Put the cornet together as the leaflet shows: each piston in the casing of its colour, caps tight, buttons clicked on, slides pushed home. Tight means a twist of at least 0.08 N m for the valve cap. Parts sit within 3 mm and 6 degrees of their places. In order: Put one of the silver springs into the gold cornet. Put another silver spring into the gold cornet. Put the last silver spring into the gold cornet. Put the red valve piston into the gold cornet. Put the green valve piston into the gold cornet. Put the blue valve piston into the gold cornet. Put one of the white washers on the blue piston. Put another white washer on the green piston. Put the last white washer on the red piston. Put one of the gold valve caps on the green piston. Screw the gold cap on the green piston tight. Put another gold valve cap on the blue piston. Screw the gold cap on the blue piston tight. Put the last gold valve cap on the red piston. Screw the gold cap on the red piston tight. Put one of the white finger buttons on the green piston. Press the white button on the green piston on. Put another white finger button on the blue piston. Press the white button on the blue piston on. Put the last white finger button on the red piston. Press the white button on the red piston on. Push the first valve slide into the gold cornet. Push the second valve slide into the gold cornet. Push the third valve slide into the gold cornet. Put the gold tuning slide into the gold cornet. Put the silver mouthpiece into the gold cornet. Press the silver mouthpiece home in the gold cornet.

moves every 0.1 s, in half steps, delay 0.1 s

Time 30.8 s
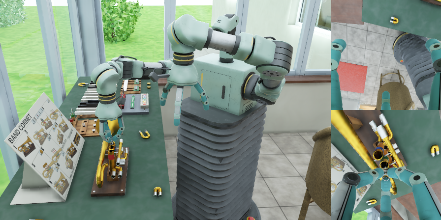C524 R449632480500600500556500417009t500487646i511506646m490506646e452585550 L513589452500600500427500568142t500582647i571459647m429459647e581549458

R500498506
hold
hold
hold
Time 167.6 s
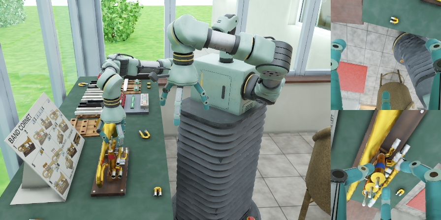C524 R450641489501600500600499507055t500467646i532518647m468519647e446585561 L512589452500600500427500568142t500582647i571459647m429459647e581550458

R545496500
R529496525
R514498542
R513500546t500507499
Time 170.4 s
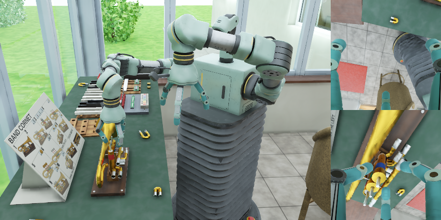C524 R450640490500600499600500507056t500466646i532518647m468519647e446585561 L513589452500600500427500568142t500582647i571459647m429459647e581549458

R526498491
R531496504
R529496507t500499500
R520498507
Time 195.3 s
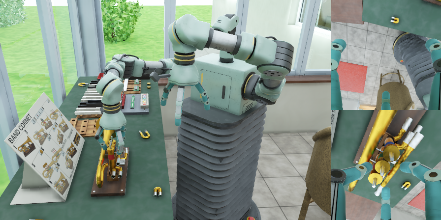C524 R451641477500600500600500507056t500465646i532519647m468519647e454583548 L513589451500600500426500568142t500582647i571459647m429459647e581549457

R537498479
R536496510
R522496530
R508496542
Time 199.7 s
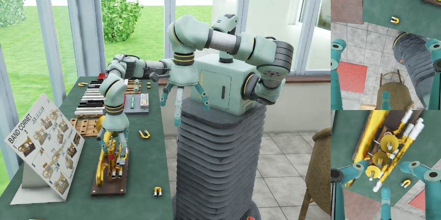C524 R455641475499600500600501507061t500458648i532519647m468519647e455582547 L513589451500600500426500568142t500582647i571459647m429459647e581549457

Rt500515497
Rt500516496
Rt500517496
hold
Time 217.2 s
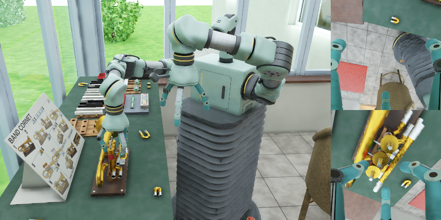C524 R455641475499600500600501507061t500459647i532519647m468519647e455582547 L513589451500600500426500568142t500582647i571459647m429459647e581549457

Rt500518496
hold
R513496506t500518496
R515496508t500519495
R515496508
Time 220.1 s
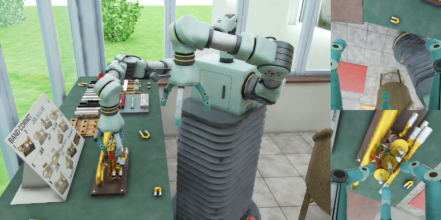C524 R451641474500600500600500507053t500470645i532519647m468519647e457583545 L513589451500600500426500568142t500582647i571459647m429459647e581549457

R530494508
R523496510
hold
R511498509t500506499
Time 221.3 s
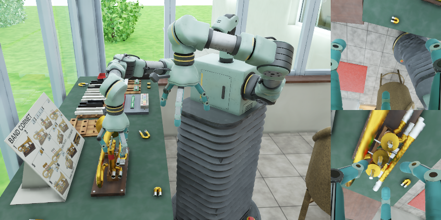C524 R455641475499600499600501508061t500458648i532519647m468519647e455582547 L513589451500600500426500568142t500582647i571459647m429459647e581549457

Rt500517496
hold
Rt500518496
Rt500518495
R512498511t500519495
R514498512
R514498515t500519495
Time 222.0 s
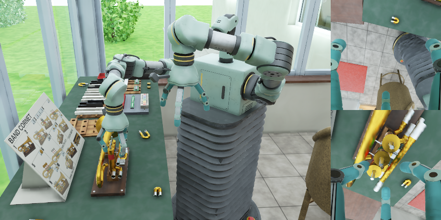C524 R455641475499600499600501508060t500460647i532519647m468519647e455582547 L513589451500600500426500568142t500582647i571459647m429459647e581549457

Rt500520495
hold
Rt500521494
hold
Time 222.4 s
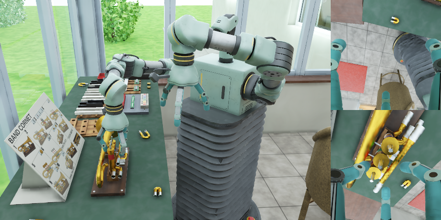C524 R454641476499600499600502507059t500461647i532519647m468519647e455582548 L513589451500600500426500568142t500582647i571459647m429459647e582549457

hold
R502496501t500521494
R490490496t500511497i496497500m504498500
R486470504t500503500i489493500m511494500
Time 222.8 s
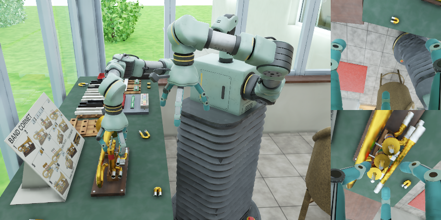C524 R453641476499600499600501507057t500464647i531519647m468519647e455582548 L513589451500600500426500568142t500582647i571459647m429459647e582549457

R488446519t500497500m511494500
R482436559t500499501e475472547
R477442599t500513497i488493494m512493494
R469448632t500530489i473484482m527484482
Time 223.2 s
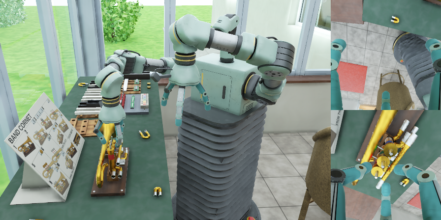C524 R451633480499600500600501507041t500464647i521512647m479513647e454578549 L514589451500600500426500568142t500582647i571459647m429459647e581549457

R468448648t500504500i499500500m501499500
R470452658t500498503i507504505
R472458659t500493506
R472474659
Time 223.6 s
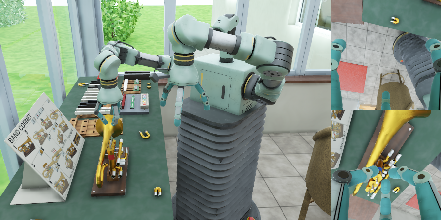C524 R446625504499600499600501507023t500476646i515509645m485508644e444573572 L513589451500600500426500568142t500582647i571459647m429459647e581549457

R472492659t500504499i496498498m504498499
R470514658t500502500i501501500m499501501
R472534656m499501501
R473556649
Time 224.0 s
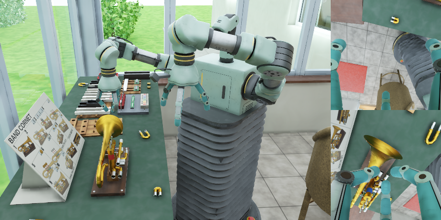C524 R441625530499600499600501507023t500479646i516510645m483510646e439574598 L513589451500600500426500568142t500582647i571459647m429459647e581550457

R476572642
R476586633
R478596627
R478602625
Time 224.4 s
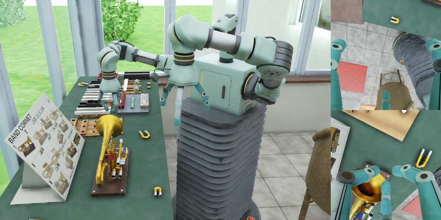C524 R436637554500600499600500507027t500479646i519511646m482511647e439583622 L513589451500600500426500568142t500582647i571459647m429459647e581550457

R481602622
R482598617
R481590609
R484574590
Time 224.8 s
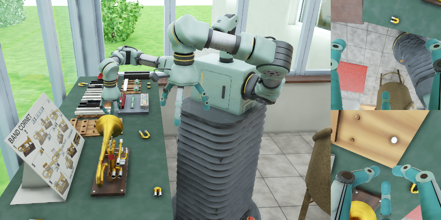C524 R433652572500600500600500507027t500479646i519511646m482511647e444595642 L513589451500600500426500568142t500582647i571459647m429459647e581550457

R489556570
R496532541
R498514520
hold
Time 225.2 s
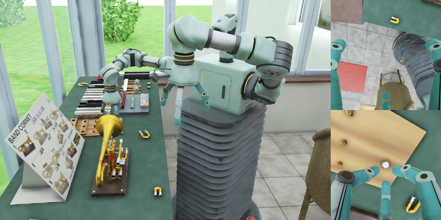C524 R430663585500600500600500507027t500479646i519511646m482511647e450601653 L513589451500600500426500568142t500582647i571459647m429459647e581550457

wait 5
R504496498
hold
hold
hold
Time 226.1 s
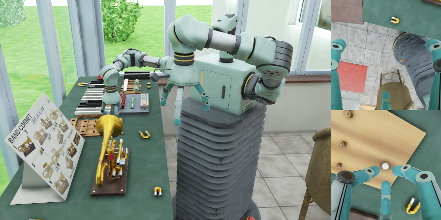C524 R430664585500600500600500507027t500479647i519511646m482511647e450601653 L513589451500600500426500568142t500582647i571459647m429459647e581550457

R501510498
R501522498
R501534498
R503536500t500504500i497498500m503498500
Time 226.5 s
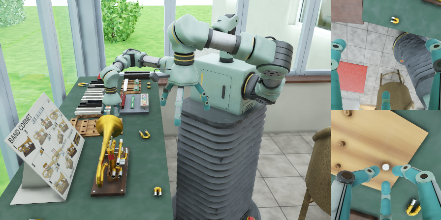C524 R430666585500600500600500507027t500479646i519511646m482511647e450601653 L513589451500600500426500568142t500582647i571459647m429459647e581550457

R503536500t500505500m504498500
R503532500t500505500i497498500m504498500
R503522500500502500500t500505500i496498500m504497500
Rt500505500m504497500
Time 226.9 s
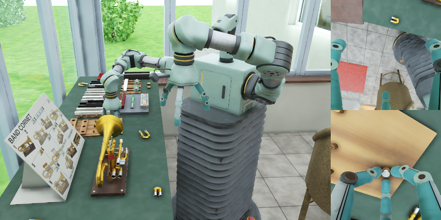C524 R430673585500600500600500507019t500484647i516509646m485509647e449602652 L513589451500600500426500568142t500582647i571459647m429459647e581550457

Rt500505500i496498500m504497500
R502498501500500500500t500501500i499500500m501499500
Rt500503498i495497498m505497497
Rt500505497i493496496m508496495
hold
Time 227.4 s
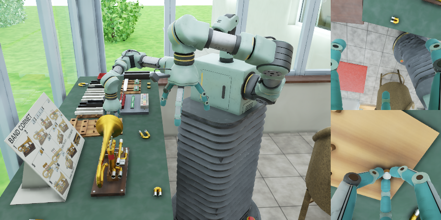C524 R430674585500600500600500506014t500487647i514508647m487507647e449602652 L513589451500600500426500568142t500582647i571459647m429459647e581550457

Rm507497497
R503496500
Rm506497497
R504486498
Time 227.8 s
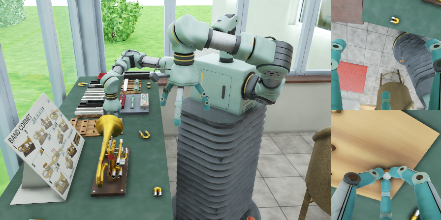C524 R430674585500600500600500506012t500487646i514508646m487507646e449602652 L513589451500600500426500568142t500582647i571459647m429459647e581550457

R503468497
R505440483
R508414464
R512392441e473460449
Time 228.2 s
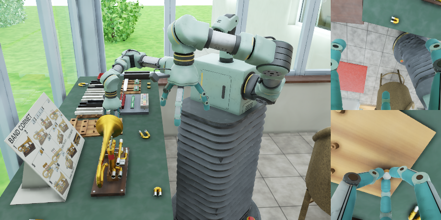C524 R430670584500600500600500506012t500487646i514508646m488507646e449602652 L513589451500600500426500568142t500582647i571459647m429459647e581550457

R516374424
R519366412
R521368401
R524380388
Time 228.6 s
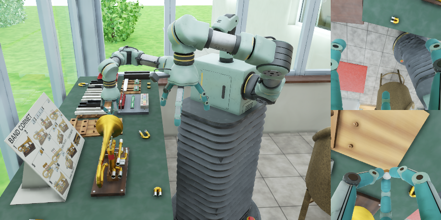C524 R432651573500600500600500506012t500487646i514508646m488507646e444594643 L513589451500600500426500568142t500582647i571459647m429459647e581550457

R526396374
R529418361
R530438351
R533458345e492454343
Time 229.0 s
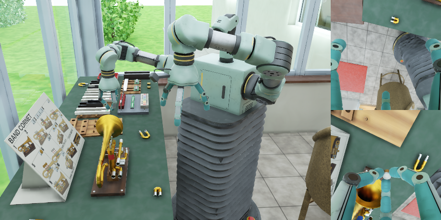C524 R435633553500600500600500506012t500487646i514508646m488507646e439583623 L513589451500600500426500568142t500582647i571459647m429459647e581550457

R532472339
R532484339
R531490338
R534492338
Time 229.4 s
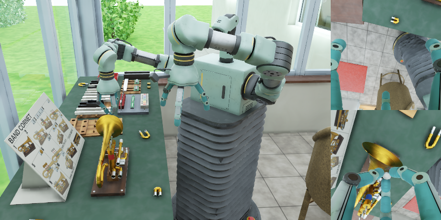C524 R440628527500600501600500506012t500487646i514508646m487507646e438576597 L513589451500600500426500568142t500582647i571459647m429459647e581550457

R534492338
R533494342
R530494351
R526500376
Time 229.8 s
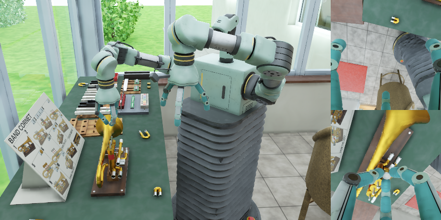C524 R445627500501600501600499506012t500487646i514508646m487507646e445574570 L513589451500600500426500568142t500582647i571459647m429459647e581549457

R518510410
R511514448
R504510477
hold
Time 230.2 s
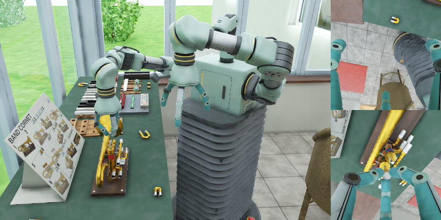C524 R448628482500600501600500506012t500487646i514508646m487507646e454575552 L513589451500600500426500568142t500582647i571459647m429459647e581549457

hold
hold
hold
hold
hold
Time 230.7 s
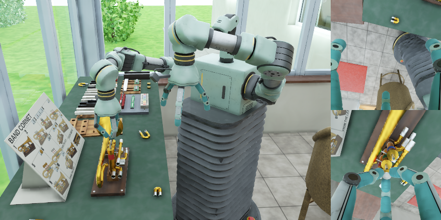C524 R448629481500600500600500506012t500487646i514508646m488507646e454576551 L513589451500600500426500568142t500582647i571459647m429459647e581549457

R502498504
R500498506
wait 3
R503500503
hold
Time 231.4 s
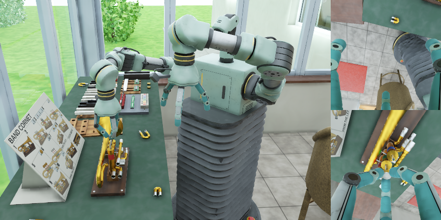C524 R448629481500600500600500506012t500487646i514508646m488507646e454576552 L513589451500600500426500568142t500582647i571459647m429459647e581549457

R500502503
R500502503
R500506503
R503510503
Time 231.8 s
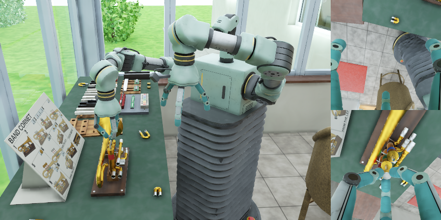C524 R448630481500600500600500506012t500487646i514508646m487507646e454576552 L513589451500600500426500568142t500582647i571459647m429459647e581549457

R503514503
R502514501
R500510503
hold
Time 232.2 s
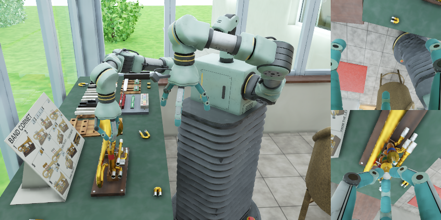C524 R448632481500600500600500506012t500487646i514508646m488507646e453578552 L513589451500600500426500568142t500582647i571459647m429459647e581549457

hold
R503498503
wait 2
Rt500502499i497499499m503498499
Rt500499500i499500500m501500500
Rt500498500i501501500m499501500
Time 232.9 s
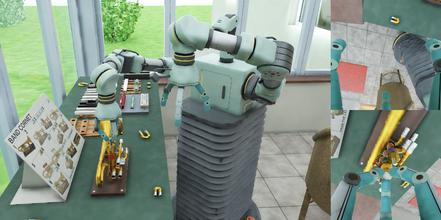C524 R448633481500600500600500506013t500487646i514508646m487507646e453578552 L513589451500600500426500568142t500582647i571459647m429459647e581549457

Rt500497500i502501500m498501500
Rt500496500i503502500m497502500
Ri504502500m496502500
Rt500496500i502501500
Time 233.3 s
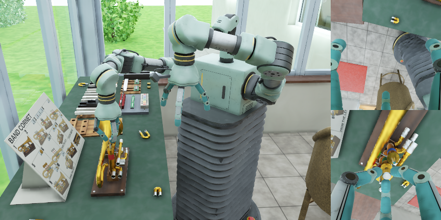C524 R448633481500600500600500506019t500483646i516509646m485509647e453578552 L513589451500600500426500568142t500582647i571459647m429459647e581549457

hold
hold
hold
R500490503t500496500i503502500m497502500
R500478503
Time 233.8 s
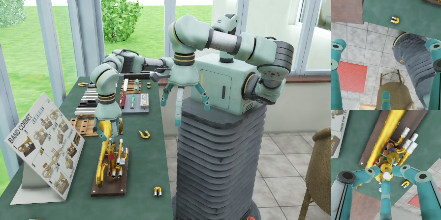C524 R448633481500600500600500506024t500480646i518510646m482510647e453578552 L513589451500600500426500568142t500582647i571459647m429459647e581549457

R503474503
R503480503
hold
hold
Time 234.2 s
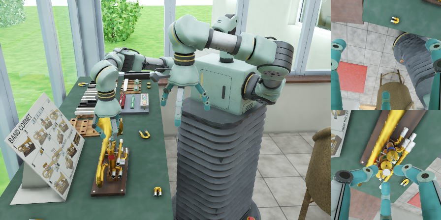C524 R448630481500600500600500506031t500476646i521512646m480512647e453576552 L513589451500600500426500568142t500582647i571459647m429459647e581549457

hold
R513494503
R524490506
R536490508
R539496507
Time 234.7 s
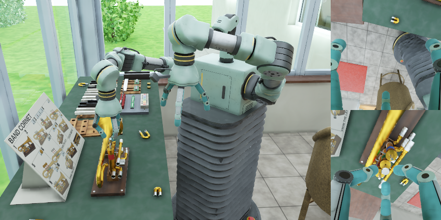C524 R449629481500600500600500506032t500476646i521512646m479512647e454576552 L513589451500600500426500568142t500582647i571459647m429459647e581549457

R530506505
R516514503
R504522501
R500524503
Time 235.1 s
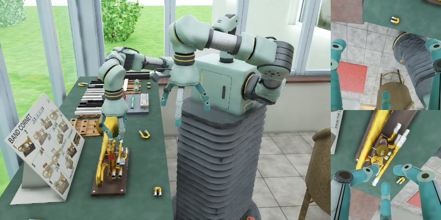C524 R454630482500600500600500506032t500476646i521512646m479512647e453576552 L513589451500600500426500568142t500582647i571459647m429459647e581549457

R500526503
R500532503
R500534503t500497502
Rt500496503
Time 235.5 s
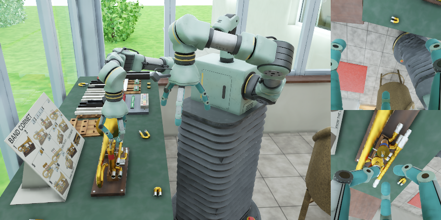C524 R454631482498600499600502506030t500479644i521512646m479512647e453577553 L514589451500600500426500568142t500582647i571459647m429459647e581550457

Rt500494504
Rt500493505
Rt500492505
Rt500491506
Rt500490506
Rt500489506
